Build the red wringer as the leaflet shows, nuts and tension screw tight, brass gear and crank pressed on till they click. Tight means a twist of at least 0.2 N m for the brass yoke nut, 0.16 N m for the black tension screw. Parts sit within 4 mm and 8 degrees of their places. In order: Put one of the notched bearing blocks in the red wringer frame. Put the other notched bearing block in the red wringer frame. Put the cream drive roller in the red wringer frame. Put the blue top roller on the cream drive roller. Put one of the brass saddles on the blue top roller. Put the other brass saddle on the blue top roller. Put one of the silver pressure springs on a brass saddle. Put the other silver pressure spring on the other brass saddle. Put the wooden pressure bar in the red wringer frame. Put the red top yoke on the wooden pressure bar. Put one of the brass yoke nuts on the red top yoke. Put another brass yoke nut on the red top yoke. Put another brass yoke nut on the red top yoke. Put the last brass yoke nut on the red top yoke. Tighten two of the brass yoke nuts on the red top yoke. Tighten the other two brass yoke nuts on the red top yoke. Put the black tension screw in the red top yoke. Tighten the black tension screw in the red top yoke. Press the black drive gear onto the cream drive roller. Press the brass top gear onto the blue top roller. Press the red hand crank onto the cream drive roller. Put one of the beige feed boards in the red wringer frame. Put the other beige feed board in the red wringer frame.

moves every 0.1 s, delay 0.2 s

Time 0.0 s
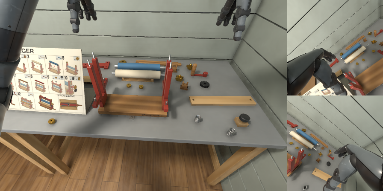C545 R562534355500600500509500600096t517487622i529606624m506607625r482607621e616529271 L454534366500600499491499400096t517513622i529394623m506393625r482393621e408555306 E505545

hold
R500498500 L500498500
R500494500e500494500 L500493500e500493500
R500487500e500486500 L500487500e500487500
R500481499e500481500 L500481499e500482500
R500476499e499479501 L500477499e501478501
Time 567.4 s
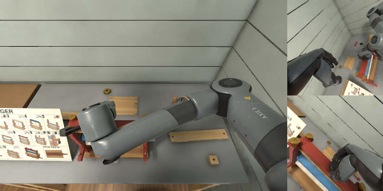C551 R465618315499600500484499599034t515522623i526572625m506572625r486543556e559573309 L413540312500600500443500418037t517480624i526426625m506426625r487460567e385521210 E500550

Rt501493500i501506500m500507499r500498505
Rm500507499r500499505
Rm500504500r500499505
R501500500r500499506
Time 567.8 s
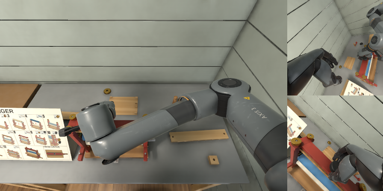C551 R465618315500600500483500599046t516516623i526577625m506579624r487541560e559573309 L413540312500600500443500418037t517480624i526426625m506426625r487460567e386521210 E500550

Ri500501500m500499500r500499505
Rm500499500r500499504
Rr500500502
hold
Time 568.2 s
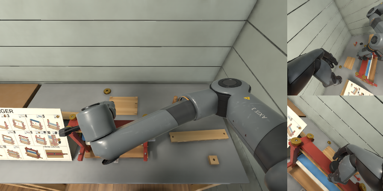C551 R465618315500600500483500599048t516514623i526579625m506580624r487540565e559573309 L413540312500600500443500418037t517480624i526426625m506426625r487460567e386521210 E500550

R500500500500493500500
R500500500500482500500
R501500501500470500500
R502500500500459500500
R502500500500453500500e536478499
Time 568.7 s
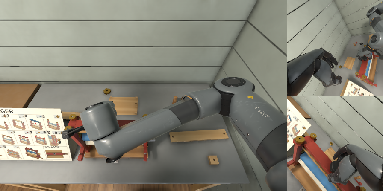C551 R465618314500600500465500594049t516514623i526579625m506579625r487540566e565570310 L413540312500600500443500418037t517480624i526426625m506426625r487460567e386522210 E500550

R502500500499451500500
R501499501499452500500
R501499501499453501500
R501500501499456501500
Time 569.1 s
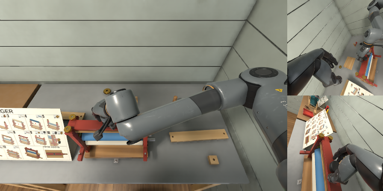C551 R465619314501600500417501556049t516514623i526579625m506579625r487540566e575562309 L413540312500600500443500418037t517480624i526426625m506426625r487460567e385522210 E500550

R500499502500460501500
R500499502500463500500
R500499501499462500500e483511504
R500499500499460500500e482527503
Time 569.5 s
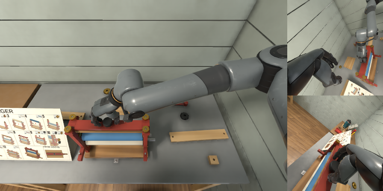C551 R466619315500600501401501486049t516514623i526579625m506579625r487540566e574547312 L413540312500600500443500418037t517480624i526426625m506426625r487460567e386521210 E500550

R500500499499464500500
R500500499499470499500
R500500499499481499500
R500499499499492500500
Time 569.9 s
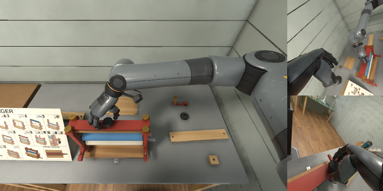C551 R466618315500600501423500436049t516514623i526579625m506579625r487540566e566556313 L413540312500600500443500418037t517480624i526426625m506426625r487460567e386521210 E500550

hold
R501500500
Rt500501500i500499500
Rt500506500i499494500m500494500
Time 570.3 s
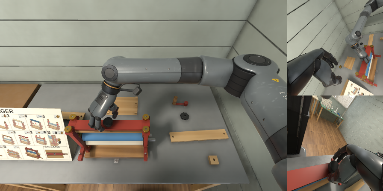C551 R466618315500600500432499427049t516514623i526579625m506579625r487540566e564557313 L413540312500600500443500418037t517480624i526426625m506426625r487460567e386522210 E500550

Rt500512500i499489500m500488500
Rt501505500i500498500m500498500
Rt501513498i500494499m500495498r500500498
R500500500t500498500i500499500m500497500r500500501
